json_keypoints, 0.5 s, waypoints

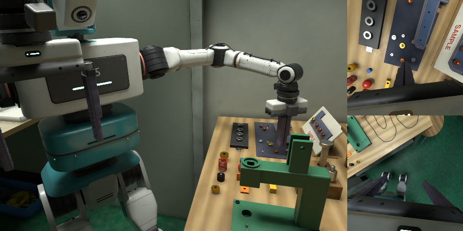R 349 -133 306, 0 0 -100, 0 -100 0, 128. L 346 587 53, 1 0 -100, 46 89 1, 2. Base. Camera 745 -165 485, -77 53 -37, 58 81 -5
{"right": {"points": [348.9, -132.8, 425.8, 348.9, -58.6, 305.9, 348.8, -206.6, 305.6]}, "left": {"points": [345.0, 586.7, 172.8, 350.7, 596.7, 52.9, 340.7, 577.4, 52.8]}, "base": [0.0, 0.0, 0.000]}

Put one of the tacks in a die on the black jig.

{"left": {"points": [237.4, 551.9, 181.9, 241.9, 560.6, 61.8, 232.7, 542.8, 61.9]}, "base": [-0.3, 0.1, 0.000]}
